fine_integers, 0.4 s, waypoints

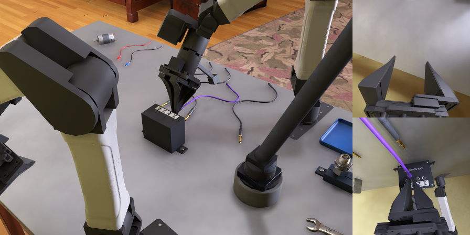R 278 -26 61, -8 66 -74, -99 -12 0, 7. L 346 351 120, 41 -43 -81, -91 -20 -36, 75. Camera -266 472 604, 58 -53 -61, -69 -72 -3
27795,-2554,6135,-19120,16965,7289,665,34556,35081,11983,21954,-19495,9612,7500

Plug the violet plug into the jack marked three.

27719,-1674,6097,-19093,16872,7375,0,34551,35088,11980,21957,-19490,9612,7500
